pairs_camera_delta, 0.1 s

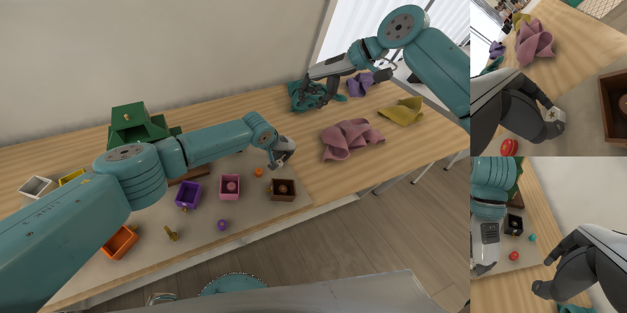R 218 -156 529, 0 59 81, -87 -39 29, 17, tips 15 24 124, 15 70 125, 6 43 74. L 150 19 632, 0 60 80, -87 40 -29, 10, tips 16 -29 124, 16 -65 124, 6 -43 72. Base. Camera 1314, 0 -59 -81

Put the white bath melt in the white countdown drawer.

R: position x=+0 y=+0 z=+0 grip=+1 thumb thumb_x=+0 thumb_y=+0 thumb_z=+0 index index_x=+0 index_y=+0 index_z=+0 middle middle_x=+0 middle_y=+0 middle_z=+0 | L: position x=-9 y=-5 z=-14 rotation rx=+0.0 ry=-1.2 rz=-1.6 grip=-10 thumb thumb_x=+2 thumb_y=-25 thumb_z=-10 index index_x=+3 index_y=+25 index_z=-10 middle middle_x=+0 middle_y=+0 middle_z=-3
